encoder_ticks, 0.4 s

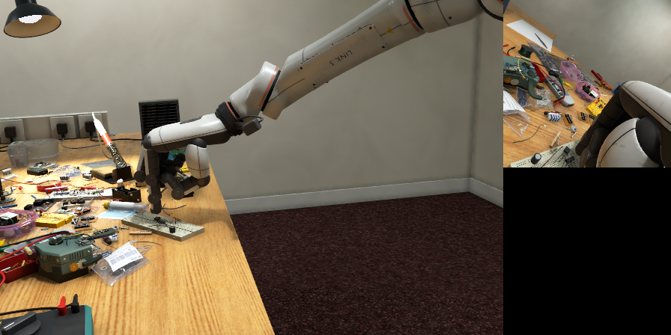R joints -49 58 58 61 32 -92, 542 749 782, 6 34 -94, 17 92 34, 0, tips 30 63 114, 25 67 177, 9 62 105, -14 57 94, -32 55 85. Torso joints 383. Camera -384 711 1064, 96 -14 -24, -16 -99 -5
1491,2706,2710,2736,2410,1005,0,30,63,114,25,67,177,9,62,105,-14,57,94,-32,55,85,383

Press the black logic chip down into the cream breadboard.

1489,2709,2728,2784,2396,956,0,30,63,114,24,68,177,9,62,105,-14,57,94,-32,55,86,383
